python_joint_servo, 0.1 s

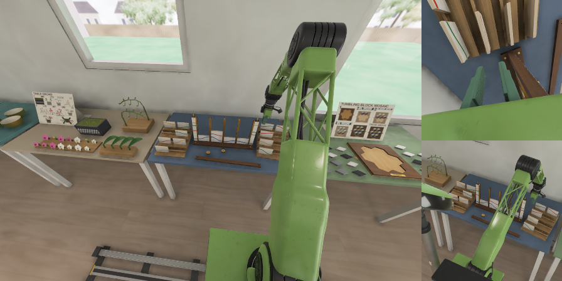R joints 7 46 92 1 42 -89, 926 -99 936, 0 1 -100, -99 13 0, 28. Torso joints 663. Base. Camera 22 204 1588, 71 8 -70, 11 -99 0
arm.servo_j([0.115, 0.804, 1.603, 0.009, 0.736, -1.559])
arm.gripper.move(0.028)
torso.move(0.663)
base.move(0.000, 0.000, 0.000)

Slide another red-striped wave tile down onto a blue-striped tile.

arm.servo_j([0.160, 0.844, 1.600, 0.004, 0.697, -1.600])
